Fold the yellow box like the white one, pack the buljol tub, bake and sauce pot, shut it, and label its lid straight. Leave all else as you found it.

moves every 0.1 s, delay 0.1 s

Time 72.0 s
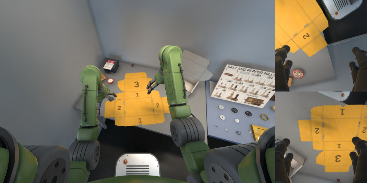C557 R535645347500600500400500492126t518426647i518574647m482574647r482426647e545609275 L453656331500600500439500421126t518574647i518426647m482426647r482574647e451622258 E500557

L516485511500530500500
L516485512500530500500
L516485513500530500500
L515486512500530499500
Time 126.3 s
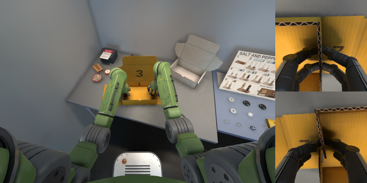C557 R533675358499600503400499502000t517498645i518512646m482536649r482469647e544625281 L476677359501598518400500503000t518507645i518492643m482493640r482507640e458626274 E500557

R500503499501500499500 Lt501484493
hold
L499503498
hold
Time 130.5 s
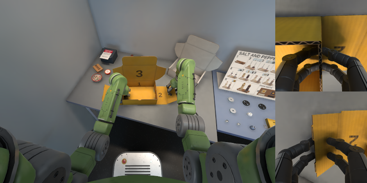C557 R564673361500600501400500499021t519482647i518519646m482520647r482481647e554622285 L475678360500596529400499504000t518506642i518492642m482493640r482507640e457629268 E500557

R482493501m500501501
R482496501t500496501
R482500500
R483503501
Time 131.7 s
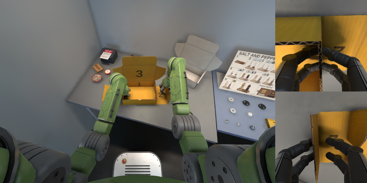C557 R551670361500600501400500499020t519481647i518517646m482518647r482482646e550622285 L475678360500596530400499504000t518506642i518492642m482493640r482507640e457629268 E500557

R501503501i500494500m500495500
R501503502i500494500m500495500
R501503502i500494500m500495500
R502503501i500494500m500495500
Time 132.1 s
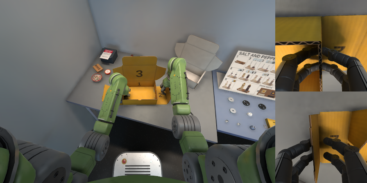C557 R552671361500600501400500499014t519481647i518511647m482512647r482481647e550622285 L475678360500596530400499504000t518506642i518492642m482493640r482507640e457629268 E500557

R502503501i500494500m500494500
R501503501t500504499i500495498m500496498r500505499
R501502501t500509497i500490494m500490495r500512496
R501502501t500514494i500484490m500485491r500519492
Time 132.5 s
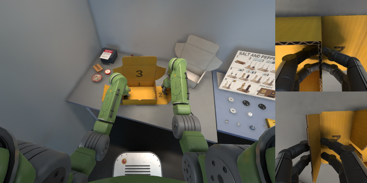C557 R553672361500600501400500499007t519481647i518505647m482506647r482482647e551623285 L475678360500596530400499504000t518506642i518492642m482493640r482507640e457629268 E500557

Rt500512495i500485491m500486492r500518492
Ri500487493r500515494
Rm500489494
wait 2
R495495501
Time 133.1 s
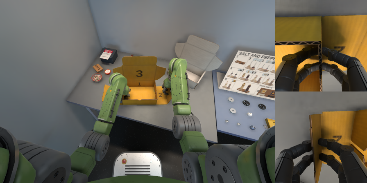C557 R554672361500600501400500499000t519487645i518501644m482501643r482487645e551623285 L475678360500596530400499504000t518506642i518492642m482493640r482507640e457629268 E500557

R491488501e497491501 Le499506496
R489483501500500497500
R488481501500500495500
R485481501500499491500
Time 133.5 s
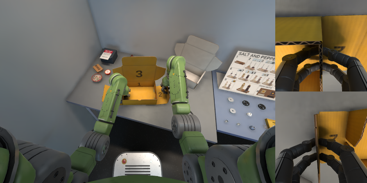C557 R550667361503600501400503500000t519487645i518501644m482501644r482487645e550621285 L475679360500596529400499504000t518506642i518492642m482493640r482507640e457630268 E500557

R482483501499499488500
R478485501499500487500
R476487501500500486500
R476489501500500486500i500486492m500487493
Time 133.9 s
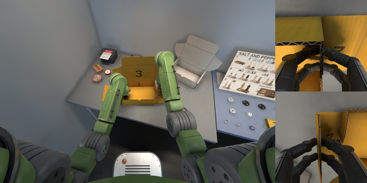C557 R544659360520598501402520499000t519487645i518501644m482501644r482487645e544616286 L475679360500596529400499504000t518506642i518492641m482493640r482507640e457630268 E500557

R476492501500500487500
R476494501500500489500
R478497501500500490500
R482499501500500491500
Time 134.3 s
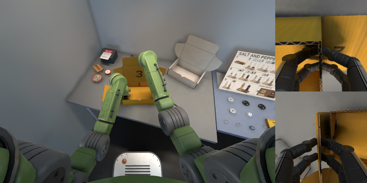C557 R534656360538593501407538499000t519487645i518501644m482501644r482487645e536612288 L476679360500596529400499504000t518506642i518492641m482493640r482507640e457630268 E500557

R486500501500500493500
R491501501500500496500
hold
hold
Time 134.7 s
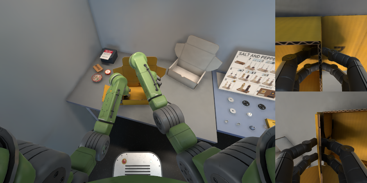C557 R530656360546589501411546500000t519487645i518501644m482501644r482487645e531611290 L476679360500596529400499504000t518506642i518492641m482493640r482507640e457630268 E500557

Rt500508497m500486492r500513495
R501501501499500502500t500506498i500489494m500489494r500510497
R509500501499500508500t500502499i500496498m500496498r500503499
R519500501500500515500t500499500i500501500m500501500r500499500
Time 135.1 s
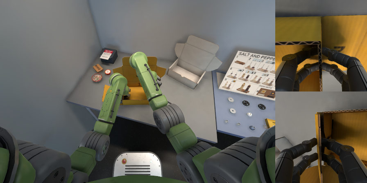C557 R530655360544590501410544499000t519487645i518501644m482501644r482487645e531610290 L476679360500596529400499504000t518506642i518492641m482493640r482507640e457630268 E500557

R526503501500500519500t500499500i500501500m500501500
R528506501499500519500t500498500i500502500m500502500r500499500
R527509502499500518500t500498500i500502500m500502500r500498500
R525509502500500517500t500494500i500508500m500508500r500494500
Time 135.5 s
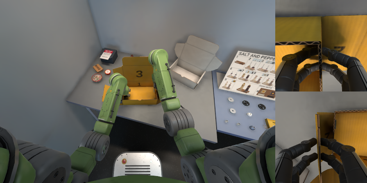C557 R540657360518598501402518499003t519484645i518503645m482503644r482485645e541614287 L475679360500596530400499504000t518506642i518492641m482493640r482507640e457630268 E500557

R521496502501500512500t500490501i500518502m500518502r500488501
R519483502503499507500i500518502m500517502
R527478504504500504500t500496501m500513502r500494501
R538481506504500503500t500501501r500499501
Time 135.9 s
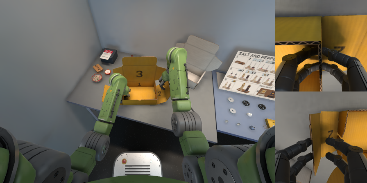C557 R550654361501600504400502499028t519475646i518519646m482519646r482474646e549616286 L476679360500596529400499504000t518506642i518492641m482493640r482507640e457630268 E500557

R545494507503500503500i500503500r500502500
R544508506503500503500t500501500m500502500
R521522504501500506500r500502500
R494530502500500511500
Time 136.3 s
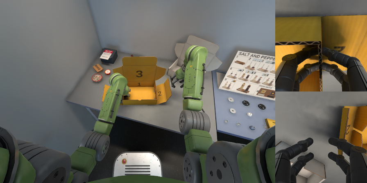C557 R568653363496600509400496499031t519476647i518524647m482523647r482475646e556615286 L475679360500596529400499504000t518506642i518492641m482493640r482507640e457630268 E500557

R476523502499500513500
R469510501499500514500
R466501500499500515500
R466498500499500517500e500501499 Le499506496
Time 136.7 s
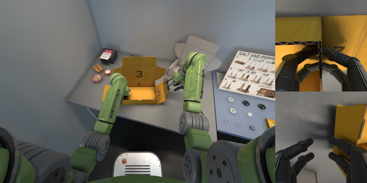C557 R557660363476597507403476499031t519476647i518524646m482524647r482476646e558620286 L475679360500596529400499504000t518506642i518492641m482493640r482507640e457630268 E500557

R467497501500500517500
R467498500500500515500
R467503500500500511500
R468507501500500507500i500502501
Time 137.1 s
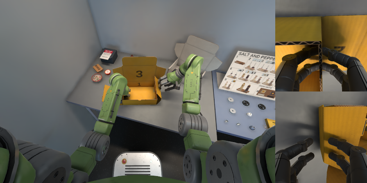C557 R542659363454589507411454499030t519476647i518522646m482524647r482476646e557622286 L475679360500596529400498504000t518506642i518492641m482493640r482507640e457631268 E500557

R474511501499499502500
R481512501498499498500i500502501
R489509501i500503501
Ri500503501
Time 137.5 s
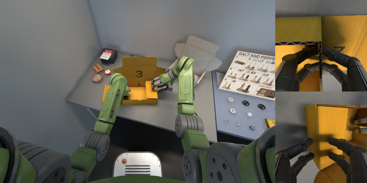C557 R532662363452588505412452499031t519476647i518523646m482524647r482476646e554624286 L475679360500596530400499504000t518506642i518492641m482493640r482507640e457631268 E500557

hold
R500502501500500499500
R500502501
R500503501501500498500t500498500i500502500m500502500r500498500
R499504501502501495500
R497505501504502492500
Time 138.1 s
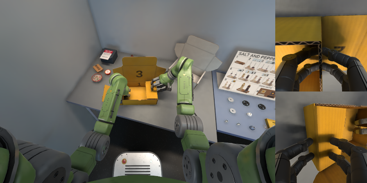C557 R532663363453588505412453499034t519476647i518526647m482524647r482476646e554624285 L475679360500596530400499504000t518506642i518492641m482493640r482507640e457631268 E500557

R496507501506503488500
R496509502508503485500
R497508502511503485500
R497506502513503487500i500498500
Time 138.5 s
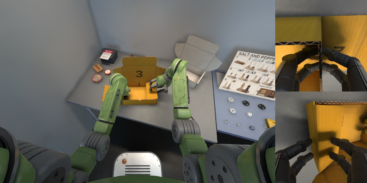C557 R531665363468593514405467499038t519474647i518528647m482526647r482474647e550627281 L476679360500596530400499504000t518506642i518492641m482493640r482507640e457631269 E500557

R498506502513503488500
R498506502514503488500
R498505503515503489500i500498500
R499505503516502491500i500498500
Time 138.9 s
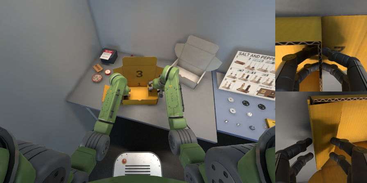C557 R531667364485593534401485498037t519474647i518527647m482526647r482474647e547632271 L476679360500596530400499504000t518506642i518492641m482493640r482507640e457631269 E500557

R499505502516501494500
R499505502517501496500i500497500
R500505503518501496500
R500505503518501496500
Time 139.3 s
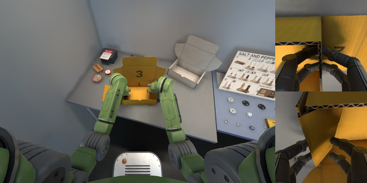C557 R530668365495584555400495498037t519474647i518527647m482526647r482474647e547637259 L476679360500596530400499504000t518506642i518492641m482493640r482507640e457631269 E500557

R500505502517501497500i500497500
R500504502514501498500
R501503503508500499500
hold
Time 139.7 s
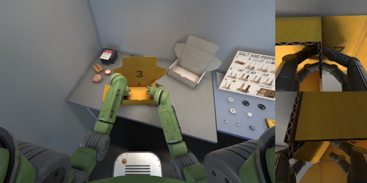C557 R530669366499569573400499499035t519474647i518525646m482526647r482474647e549640248 L476679360500595530400499503000t518506642i518492641m482493640r482507640e457631269 E500557

hold
Ri500499501
Rt500503500i500499500m500497500r500503500
R501502502501500499500t500505500i500499500m500495500r500505500
R501502503502500499500t500505500i500500499m500495500
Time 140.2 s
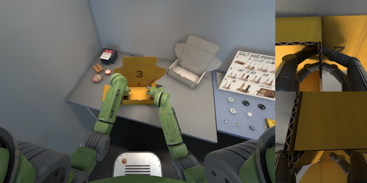C557 R530669366498567574400499499034t519475647i518525647m482526647r482475647e549640247 L476679360500596530400499503000t518506642i518492641m482493640r482507640e457631269 E500557

R502502503503501500500t500505500i500499500m500495500r500505500
R502502503504501500500t500501500i500500501m500495500r500501500
R502502503504500500500t500499500i500500501m500495500r500499500
R502503503504500500500m500495500
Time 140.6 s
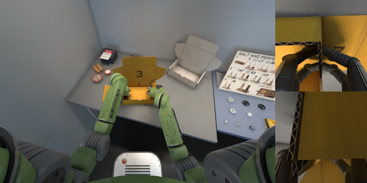C557 R531669366499564577400500499031t519480647i518527647m482519647r482479647e550641245 L476679360500595530400499503000t518506642i518492641m482493640r482507640e457631269 E500557

R503503503504500499500m500495500
R503503503504500499500m500495500
R503503503503500500500m500495500
R502503503502500500500m500495500
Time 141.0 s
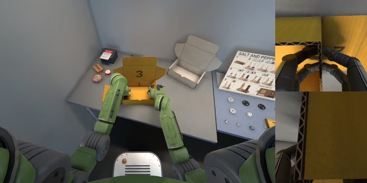C557 R532670367499559581400500499034t519478647i518528647m482514647r482478647e550641243 L476679360500595530400499503000t518506642i518492641m482493640r482507640e457631269 E500557

Rt500504499i500494498m500495498r500505499
Rt500512496i500482494m500484492r500516494
Rt500518493i500472489m500475486r500526489
Rt500517492i500470488m500473484r500525488
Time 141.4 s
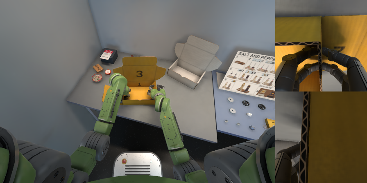C557 R532670367498557582400500498027t519483645i518526646m482511646r482483645e551641242 L476679360500595530400499503000t518506642i518492642m482493640r482507640e457631269 E500557

Rt500514494m500474486r500522490
Ri500475490
Rm500474485
Rt500516493i500471487m500470482r500525488
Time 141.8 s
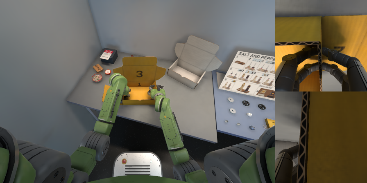C557 R532670367499557582400500498019t518486644i518522645m482509645r482487644e551641242 L476679360500596530400499503000t518506642i518492642m482493640r482507640e457631269 E500557

R502501502t500518491i500468485m500467479r500528485
R502502502i500467484m500467478
Rm500466478
R501502501500501500500t500518491
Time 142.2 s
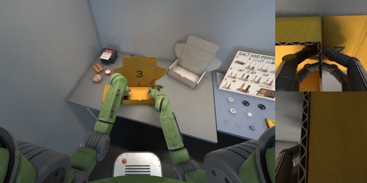C557 R532670367499557582400500498017t518487644i518520645m482509645r482487644e551641242 L476679360500595530400499503000t518506642i518492642m482493640r482507640e457631269 E500557

hold
hold
Rt500517491i500470485m500468480r500527485
R502503502500500500500t500516492i500472487m500470482r500525487
R502504502t500515493i500473488m500471483r500523488
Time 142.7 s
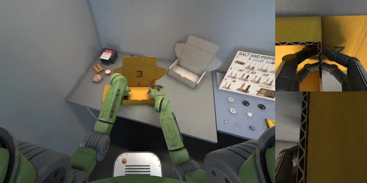C557 R532670367499557582400500499017t518487644i518520645m482509645r482487644e551642242 L476679360500596530400499503000t518506642i518492642m482493640r482507640e457631269 E500557

R502506501t500514494i500474489m500472484r500522489
R501508501t500513494i500475489m500473484
R501510502r500521490
R502513502i500476490
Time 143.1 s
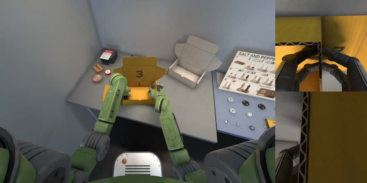C557 R532671368499556583400500498017t518487644i518520645m482509645r482487644e551642242 L476679361500595530400499503000t518506642i518492642m482493640r482507640e457631269 E500557

R502515501
R502518501t501512494i500475489m500474485
R501520502 L499518498499500500500
R502522501
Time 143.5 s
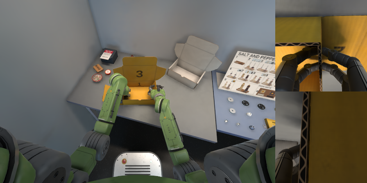C557 R532671368499555583400500498016t518487643i518520645m482509645r482487644e551642242 L476679361500595530400499503000t518506642i518492642m482493640r482507640e457631270 E500557

R502523501
Rt500512495i500477490m500475486r500520490
R502523501
hold
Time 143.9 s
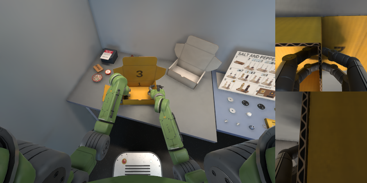C557 R532671369499555583400501498016t518487643i518519644m482509645r482487643e551642243 L476679362500595530400499503000t518506642i518492642m482493640r482507640e457631270 E500557

hold
hold
R502525501
R502527501
